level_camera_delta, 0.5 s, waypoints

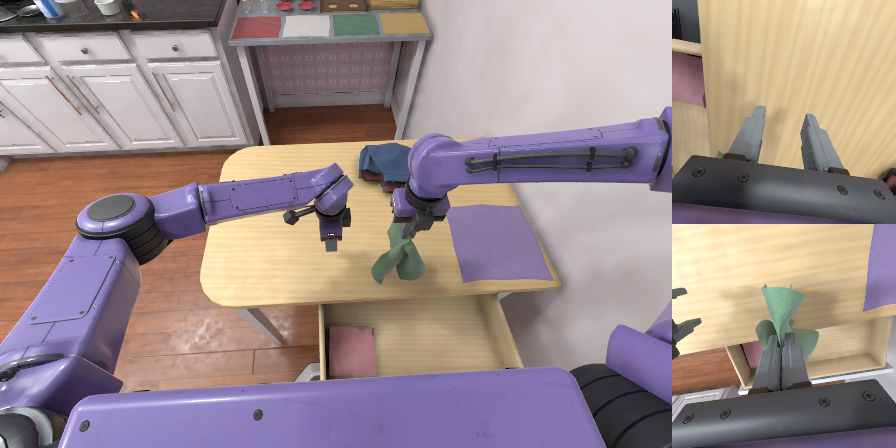R 156 517 306, 0 100 1, 100 0 4, 6. L -13 624 346, 0 100 0, -5 0 100, 43. Base. Head -3 58. Camera 1522, 0 85 53, 100 0 0

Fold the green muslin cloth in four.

R486536538515500501499
